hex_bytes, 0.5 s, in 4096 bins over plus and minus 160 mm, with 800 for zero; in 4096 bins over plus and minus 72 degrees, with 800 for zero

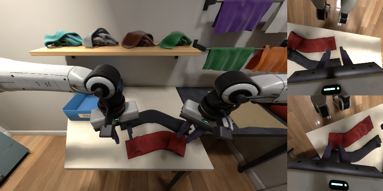R 164 373 205, -15 98 9, -86 -18 47, 26. L -78 364 196, 3 100 4, -96 4 -29, 40. Base. Head 0 38. Camera 452, 0 61 79, 100 0 0

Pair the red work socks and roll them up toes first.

800800800800800800CB48556E7B0781081C7E5AF5800800800800800
